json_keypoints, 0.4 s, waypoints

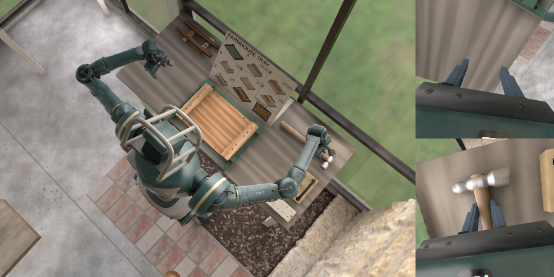R 579 -434 15, 0 -38 -93, -100 -3 1, 24. L 330 400 171, 0 0 -100, -99 -16 0, 64. Base. Camera -23 -390 1744, 16 23 -96, 68 -73 -6
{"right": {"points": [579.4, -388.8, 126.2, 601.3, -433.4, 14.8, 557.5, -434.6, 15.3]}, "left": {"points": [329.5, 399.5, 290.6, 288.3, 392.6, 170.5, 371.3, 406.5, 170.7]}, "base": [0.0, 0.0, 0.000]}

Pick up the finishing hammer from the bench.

{"right": {"points": [577.5, -388.7, 150.2, 587.6, -433.7, 38.9, 567.3, -434.2, 39.2]}, "left": {"points": [329.3, 399.5, 290.8, 288.1, 392.7, 170.7, 371.1, 406.5, 171.0]}, "base": [-0.1, 0.2, 0.000]}
